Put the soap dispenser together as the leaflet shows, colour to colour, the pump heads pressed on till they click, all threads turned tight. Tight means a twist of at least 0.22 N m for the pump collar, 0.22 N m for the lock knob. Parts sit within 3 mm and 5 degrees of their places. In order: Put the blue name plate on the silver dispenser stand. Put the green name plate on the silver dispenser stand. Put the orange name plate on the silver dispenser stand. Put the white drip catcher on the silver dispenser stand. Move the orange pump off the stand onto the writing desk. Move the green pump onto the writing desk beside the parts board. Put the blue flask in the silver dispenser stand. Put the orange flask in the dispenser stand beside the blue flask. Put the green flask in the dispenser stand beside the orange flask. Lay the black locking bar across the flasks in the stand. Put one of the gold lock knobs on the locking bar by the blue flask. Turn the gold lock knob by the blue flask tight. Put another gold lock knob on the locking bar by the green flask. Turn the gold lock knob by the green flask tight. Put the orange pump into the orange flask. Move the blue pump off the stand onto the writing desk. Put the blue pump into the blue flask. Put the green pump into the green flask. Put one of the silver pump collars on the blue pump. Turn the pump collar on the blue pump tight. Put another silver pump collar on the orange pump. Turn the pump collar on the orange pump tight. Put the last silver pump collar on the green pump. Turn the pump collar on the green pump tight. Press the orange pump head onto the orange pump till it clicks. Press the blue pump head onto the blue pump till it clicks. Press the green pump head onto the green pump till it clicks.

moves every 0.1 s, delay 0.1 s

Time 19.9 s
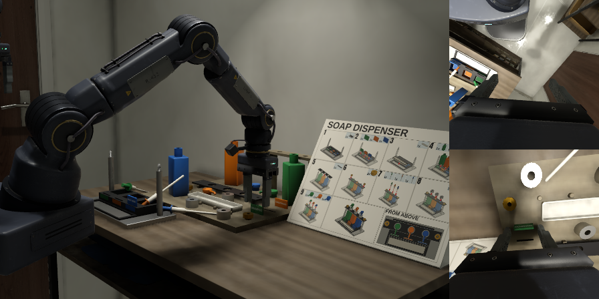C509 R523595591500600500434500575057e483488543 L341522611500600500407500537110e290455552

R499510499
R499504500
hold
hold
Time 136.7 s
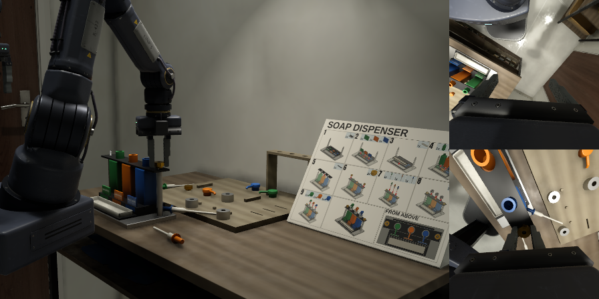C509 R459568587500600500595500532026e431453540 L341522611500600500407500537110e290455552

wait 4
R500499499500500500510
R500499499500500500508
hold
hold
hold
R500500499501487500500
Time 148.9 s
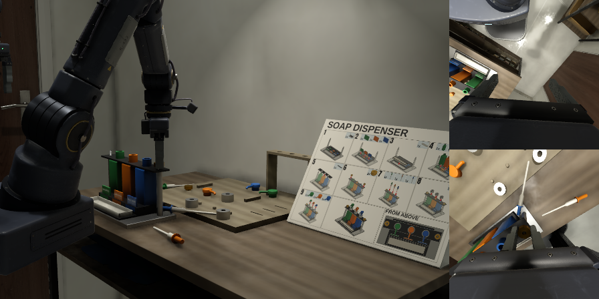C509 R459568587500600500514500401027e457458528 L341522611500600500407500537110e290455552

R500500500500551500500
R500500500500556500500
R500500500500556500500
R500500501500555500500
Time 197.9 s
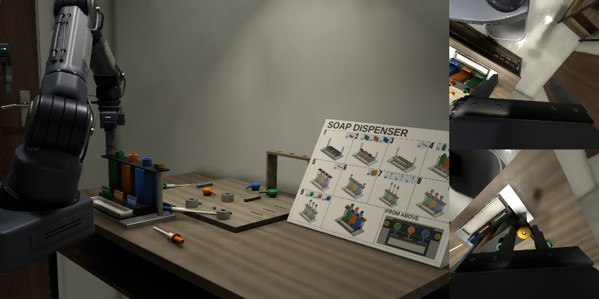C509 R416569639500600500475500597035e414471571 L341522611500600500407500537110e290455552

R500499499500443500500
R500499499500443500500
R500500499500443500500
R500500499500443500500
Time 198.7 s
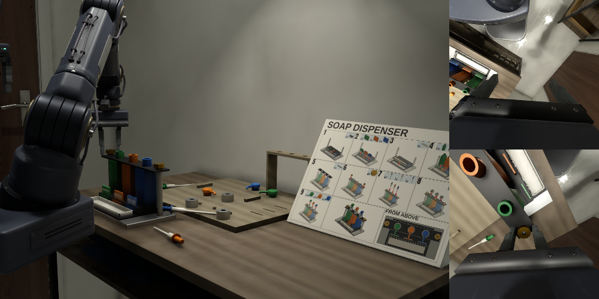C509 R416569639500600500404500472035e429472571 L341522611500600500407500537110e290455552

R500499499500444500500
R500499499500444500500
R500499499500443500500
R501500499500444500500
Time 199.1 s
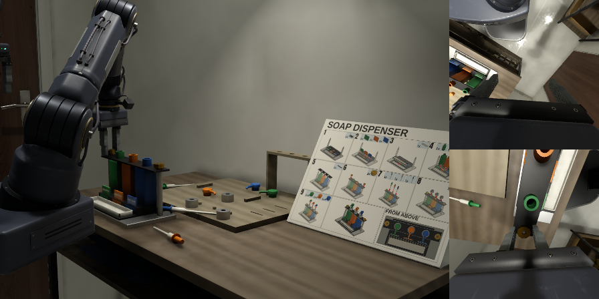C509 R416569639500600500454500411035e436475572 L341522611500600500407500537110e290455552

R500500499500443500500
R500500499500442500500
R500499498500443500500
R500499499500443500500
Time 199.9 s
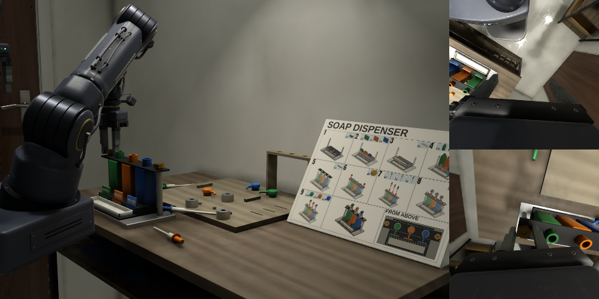C509 R416569639500600500585500448035e447481573 L341522611500600500407500537110e290455552

R500499499500500500487
hold
hold
hold
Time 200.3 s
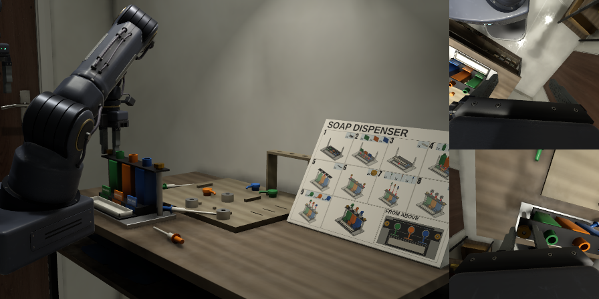C509 R416569639500600500586500450028e447481573 L341522611500600500407500537110e290455552

R500499499500504500500
R500499499500523500500
R500499499501543500494
R500499499501554500500
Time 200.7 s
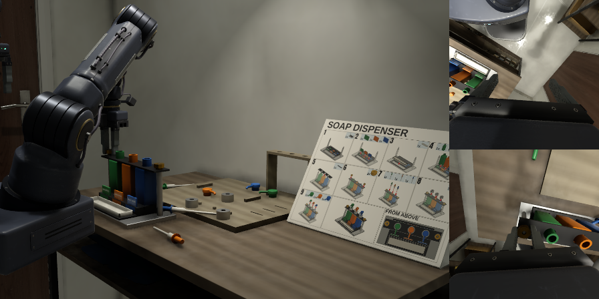C509 R416569639500600500579500439026e446480573 L341522611500600500407500537110e290455552

R500499499500558500500
R500499499500557500500
R500499499500558500500
R500499499500557500500
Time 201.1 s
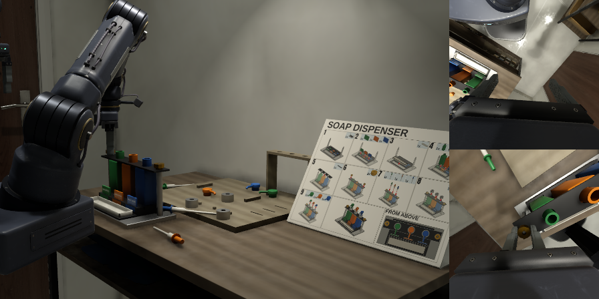C509 R416569639500600500513500401026e441477572 L341522611500600500407500537110e290455552

R500499499500557500500
R500499498500557500500
R500499498500556500500
R500499498500557500500
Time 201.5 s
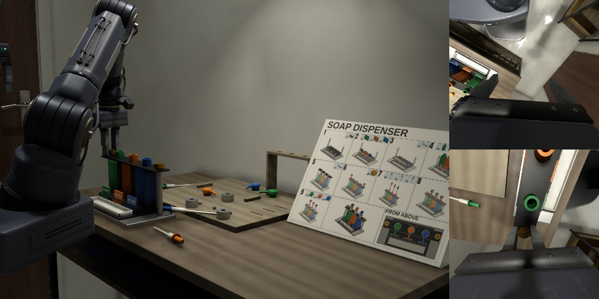C509 R416569639500600500438500422026e435474572 L341522611500600500407500537110e290455552

R500499498500557500500e479495499
R500499498500558500500
R500499498500557500500
R500499498500557500500
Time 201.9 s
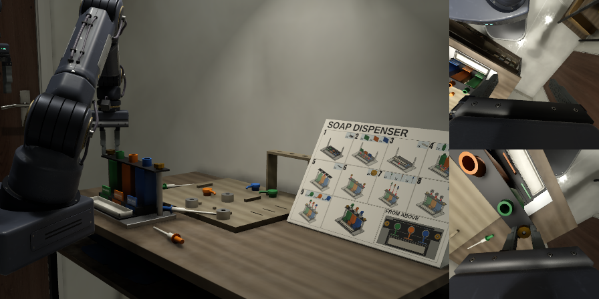C509 R416569639500600500400500491026e427472571 L341522611500600500407500537110e290455552

R500499498500557500500
R500499498500556500500
R500499498500556500500
R500499498500557500500
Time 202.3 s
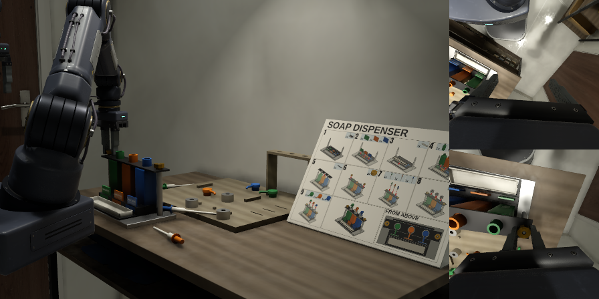C509 R416569639500600500425500566026e419471571 L341522611500600500407500537110e290455552

R500499498500558500500
R500499498500558500500
R500499498500556500500
R500499499500556500500
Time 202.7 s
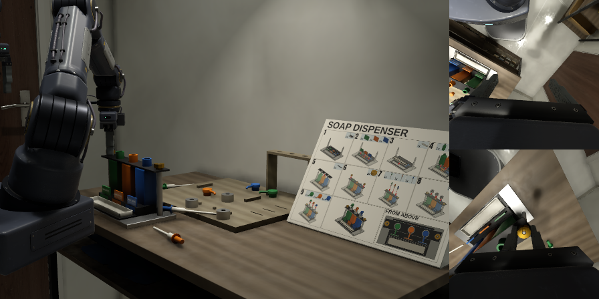C509 R416569639500600500497500600026e411471571 L341522611500600500407500537110e290455552

R500499499500557500500
R500499499500557500500
R500499499500558500500
R500499499500557500500
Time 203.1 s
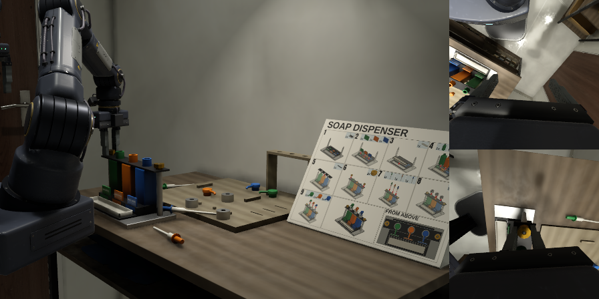C509 R416569639500600500570500572026e403473571 L341522611500600500407500537110e290455552

R500499499500552500500
R500499499500534500500
hold
hold
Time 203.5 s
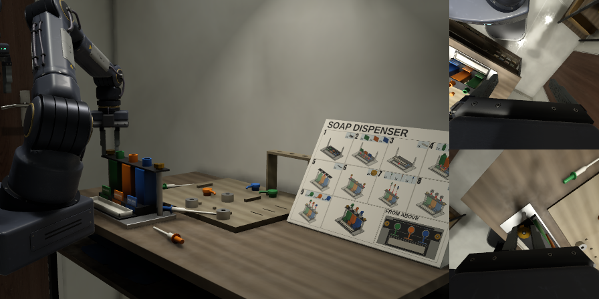C509 R416569639500600500599500511026e397475571 L341522611500600500407500537110e290455552

R500499499500500500500
hold
R500499499500500500510
R500499499500500500509
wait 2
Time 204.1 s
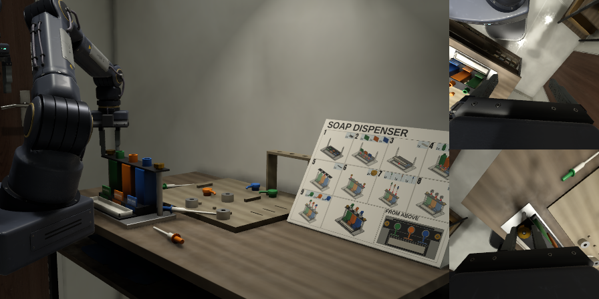C509 R416569639500600500600500508036e396475571 L341522611500600500407500537110e290455552

R501500498500496500500
R501500498500478500500
R501499499500458500500
R501499499500446500500
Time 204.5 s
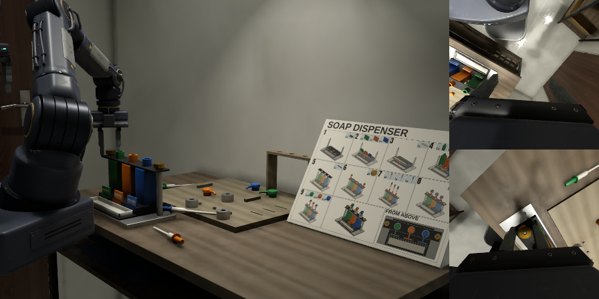C509 R415570639500600500596500528035e397475571 L341522611500600500407500537110e290455552

R501499499500444500500
R501500498500443500500
R500499499500444501500
R500499499500444501500
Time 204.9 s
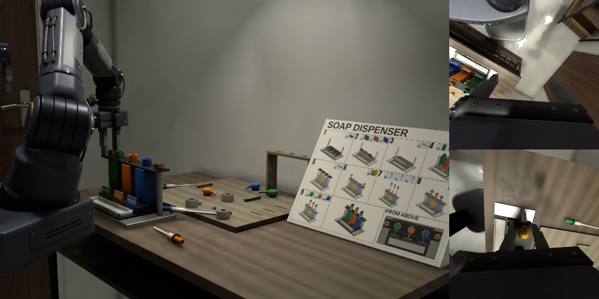C509 R416570639500600500547500588035e405472571 L341522611500600500407500537110e290455552

R501499499500444500500
R501500498500444500500
R500499499500445500500
R500499499500443500500
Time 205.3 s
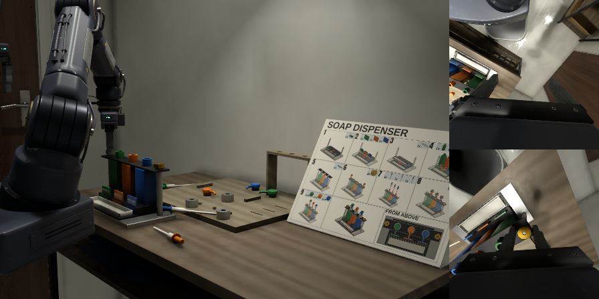C509 R416570639500600500469500595035e414471571 L341522611500600500407500537110e290455552

R500499499500444500500
R501499499500443500500
R501499499500443500500
R500499499500444501500
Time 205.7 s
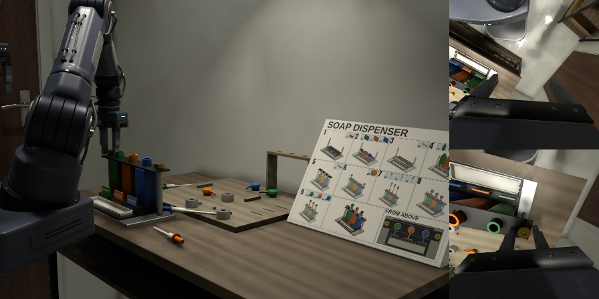C509 R416569639500600500410500544035e422471571 L341522611500600500407500537110e290455552

R500500499500445501500
R500500499500444500500
R500499498500443500500
R500499498500443500500
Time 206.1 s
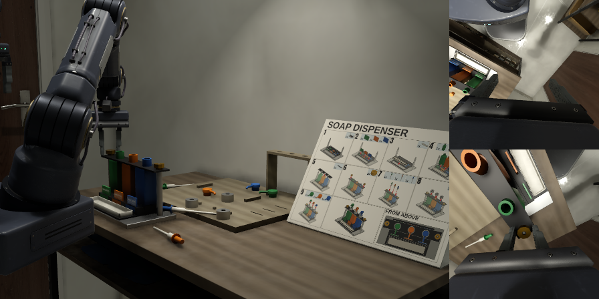C509 R416570639500600500406500467035e429473571 L341522611500600500407500537110e290455552

R501499499500444500500
R500500499500443500500
R500499499500447500500
R500499499500465500500
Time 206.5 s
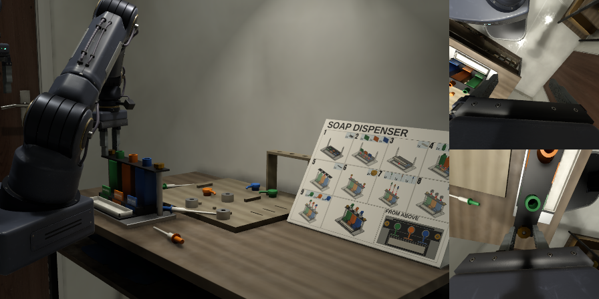C509 R416570639500600500458500409035e436475572 L341522611500600500407500537110e290455552

R500499499501486500500
hold
R500499499500500500481
hold
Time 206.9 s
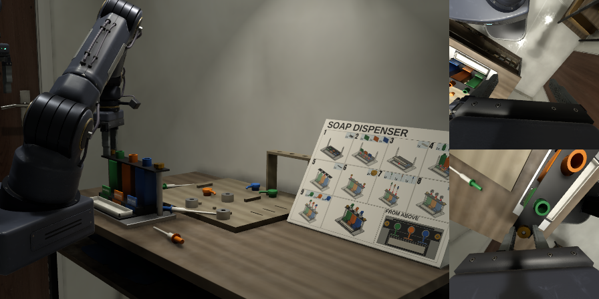C509 R416569639500600500478500402035e438476572 L341522611500600500407500537110e290455552

hold
hold
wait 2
R501500499500504500500
R501500498500524500500e491496499
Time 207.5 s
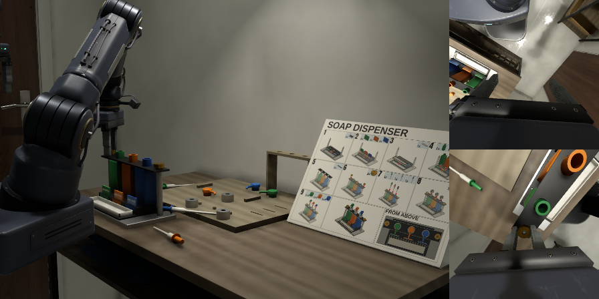C509 R416569639500600500478500402027e438476572 L341522611500600500407500537110e290455552

R501500498500545500500
R500500498500556500500
R500500498500558500500
R500500498500559500500
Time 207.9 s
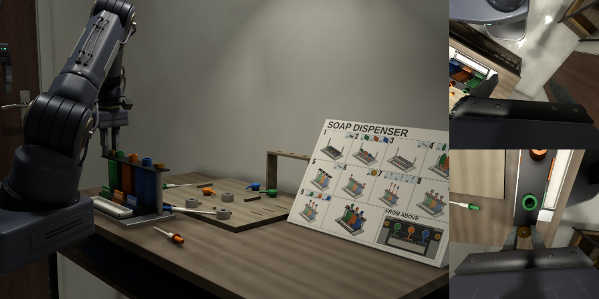C509 R416569639500600500433500426027e434474572 L341522611500600500407500537110e290455552

R500500498500559500500
R500500498500558500500
R500500498500559500500
R500500498500557500500
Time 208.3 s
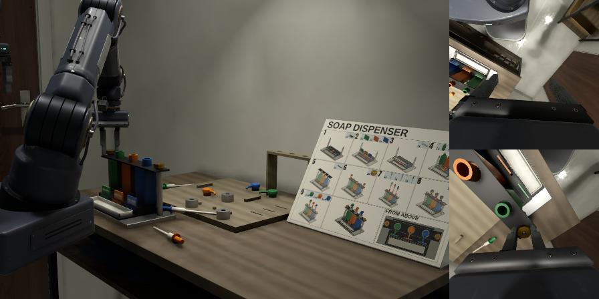C509 R416569639500600500400500501027e427472571 L341522611500600500407500537110e290455552

R500500498500558500500
R500500498500558500500
R500500498500558500500
R500500498500559500500
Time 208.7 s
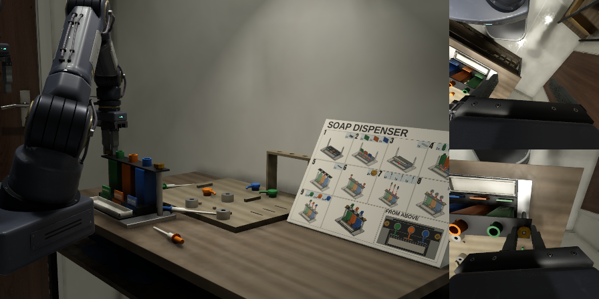C509 R416569639500600500432500573027e419471571 L341522611500600500407500537110e290455552

R500500498500559500500
R500500498500559500500
R500500498500559500500
R500500499500557500500
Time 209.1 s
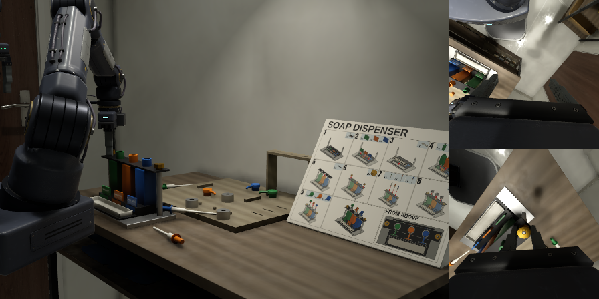C509 R416570639500600500510500600027e411471571 L341522611500600500407500537110e290455552

R500500499500555500500
R500500499500543500500
R500500499500530500500
R500500499500521500500
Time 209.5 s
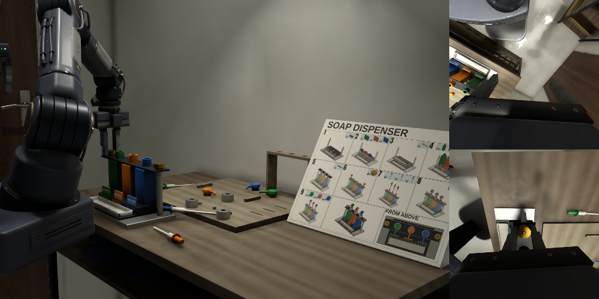C509 R416570639500600500574500567027e403473571 L341522611500600500407500537110e290455552

R500500499500518500500
R500500499500512500500
hold
hold
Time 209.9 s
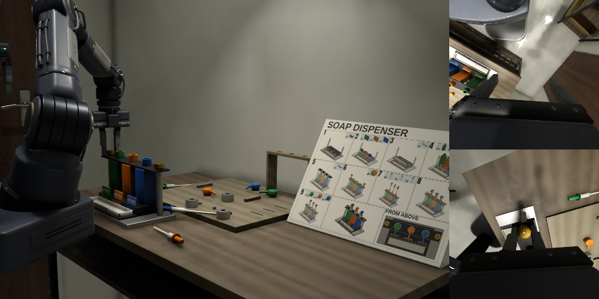C509 R416570639500600500588500547027e401474571 L341522611500600500407500537110e290455552

hold
hold
R500500499500504500500
R500500499500507500500
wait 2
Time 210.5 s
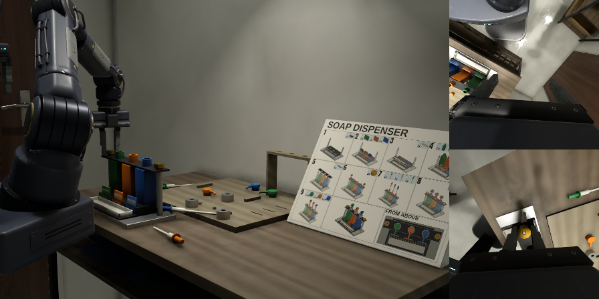C509 R416570639500600500590500543027e400474571 L341522611500600500407500537110e290455552

hold
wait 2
R500500498500505500500
R500500498500509500500
R500500498500508500500
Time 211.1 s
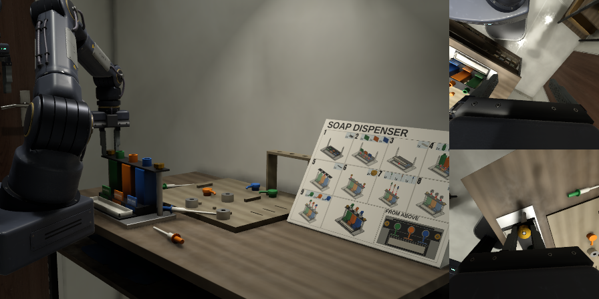C509 R416570639500600500592500540027e400474571 L341522611500600500407500537110e290455552

hold
hold
hold
hold
R500500499500508500500
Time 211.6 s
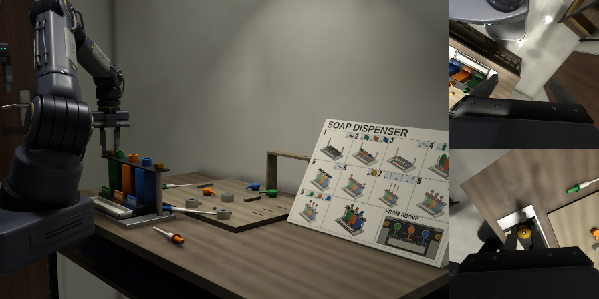C509 R416570639500600500594500533026e399474571 L341522611500600500407500537110e290455552

R500500499500515500500
R500500499500512500500
hold
hold
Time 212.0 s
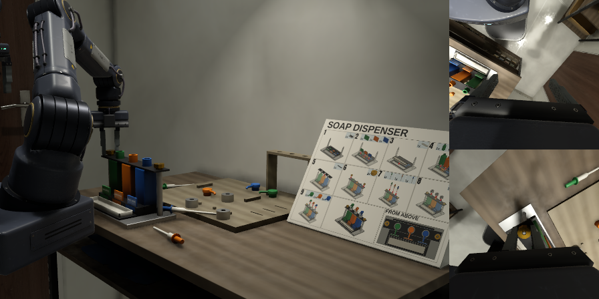C509 R416570639500600500598500522026e398475571 L341522611500600500407500537110e290455552

hold
hold
R500500498500502501510
R500500498500502501509
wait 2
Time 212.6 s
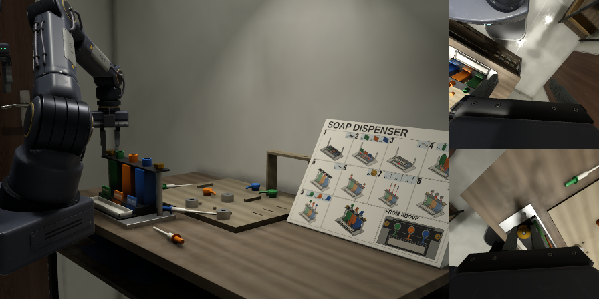C509 R416570639500600500598500520026e398475571 L341522611500600500407500537110e290455552

hold
R501499499501500500500
hold
hold
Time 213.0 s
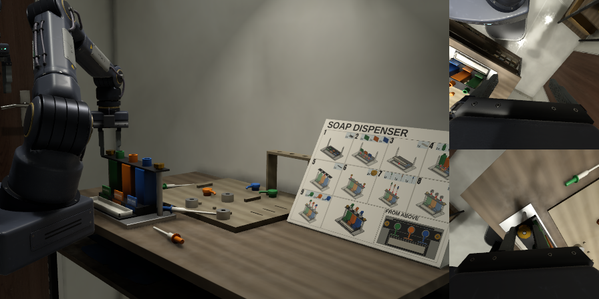C509 R416570638500600500598500520035e398475571 L341522611500600500407500537110e290455552

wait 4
R501499499
hold
hold
R501496499
R501492497
R504485492501499501500
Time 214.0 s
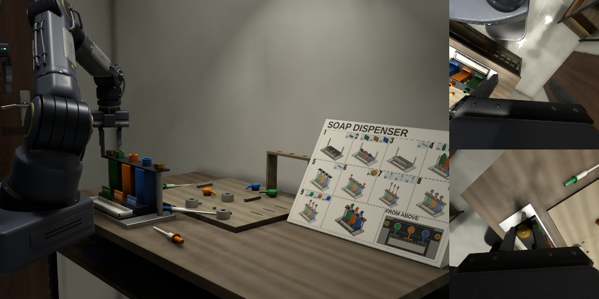C509 R416569639500600500598500520035e398475571 L341522611500600500407500537110e290455552

R508480485502499501495
R515478475504498502500
R521479465505497503500
R527484456507496504500e522468460
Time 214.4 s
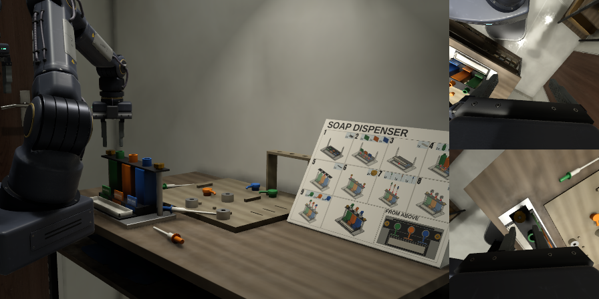C509 R420561631498600504598501522035e401468564 L341522611500600500407500537110e290455552

R529490451508496504500
R530495448508496504500
R531498446508495504500
R532499446508495504500
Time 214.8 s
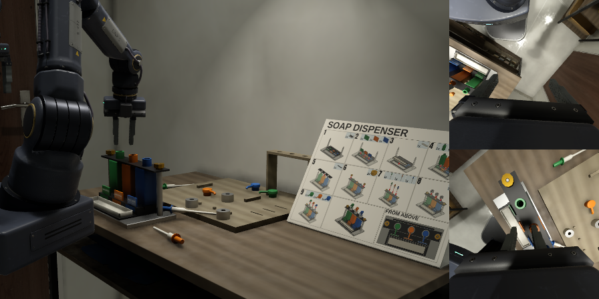C509 R432558612491598515596504528030e412455546 L341522611500600500407500537110e290455552

R532499446508496504500
R532499446509496504500
R531499447509496504500
R531498448508496503500
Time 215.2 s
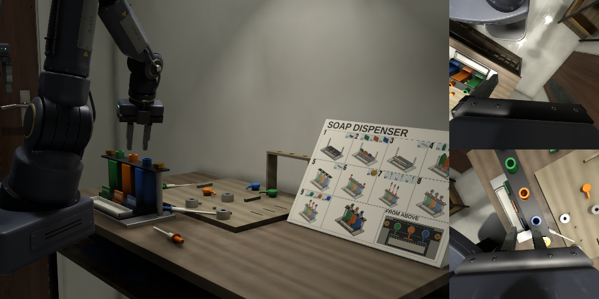C509 R445557590484595527593506535030e431449523 L341522611500600500407500537110e290455552

R530499448508496503500e550521418
R529500449508495503500e540531416
R531500448509496503500e523536420
R531505448508496502500e511536430
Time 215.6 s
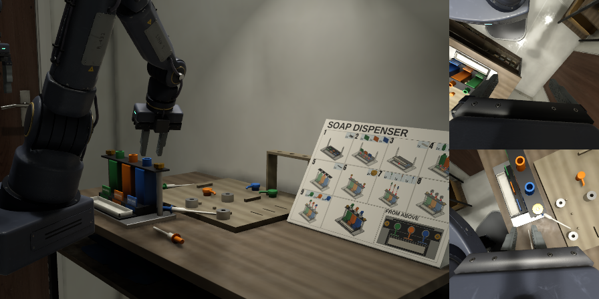C509 R457557569477590538591506542030e450457491 L341522611500600500407500537110e290455552

R530513451508497502500e505534444
R528524455507497502500e506534455
R526532457507497502500e508536462
R524537460506497502500e511539466
